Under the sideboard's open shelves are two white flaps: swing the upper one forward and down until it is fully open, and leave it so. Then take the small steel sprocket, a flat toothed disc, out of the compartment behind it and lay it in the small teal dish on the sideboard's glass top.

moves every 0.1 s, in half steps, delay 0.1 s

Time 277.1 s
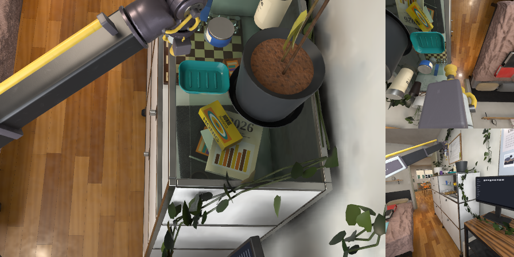C564 R530713390504600507403505476040e509676376

hold
R500500500499484498500
R500500500498456496500
R500500500497426495500
R500498500496402493500
R499498498496390493500
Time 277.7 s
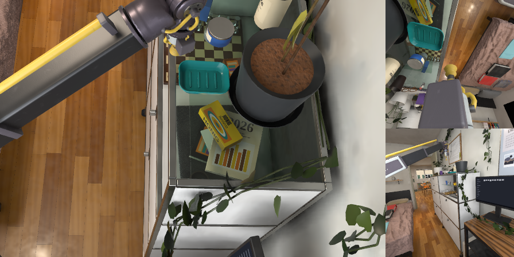C564 R530713390504600507417507445040e509676376

R499500498495384491500
R502500499495388494500
R502500499495400494500
R496498497495422491500
R485496488496448484500
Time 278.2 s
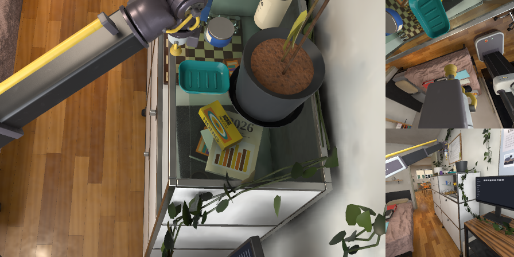C564 R531713390504600507491507401040e509676376

R476492479497470477500
R469490471496478471500
R468490469494478467500
R467490472494478467500
R467488474496478466500
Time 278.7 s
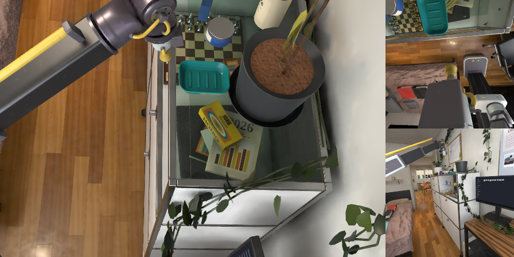C564 R524711384523597506518502402040e496676371

R467486474498478465500
R466486473495476464500
R467486470495476464500
R467486472495476464500
R467486472496478466500
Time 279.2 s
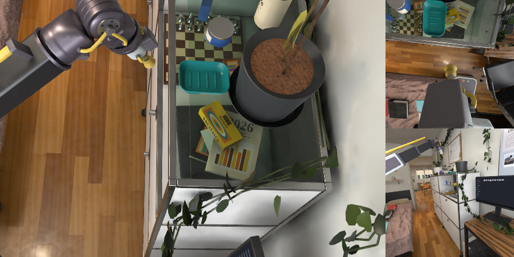C564 R516708378549587510536491407040e476678363

R466486473496478466500
R466486473494478467500
R467486474494478467500
R470486477496480471500
R475490482498484474500
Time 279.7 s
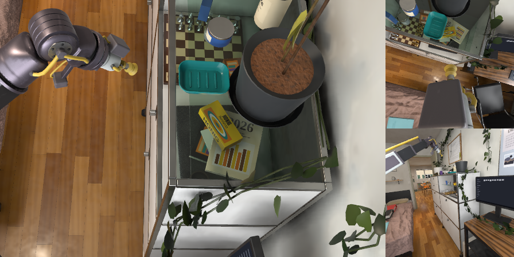C564 R508705371568571518548475416040e459683353

R479492486499488480500
R486494489497490486500
R493496495
hold
hold
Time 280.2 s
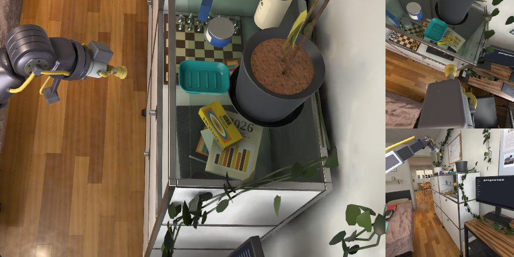C564 R505703369575562523551468420040e450687347

hold
R500502500
R500508500e500508500
R500516500e500516500
R500524500e500524500
R500530500e500530500
R500536500e500538500
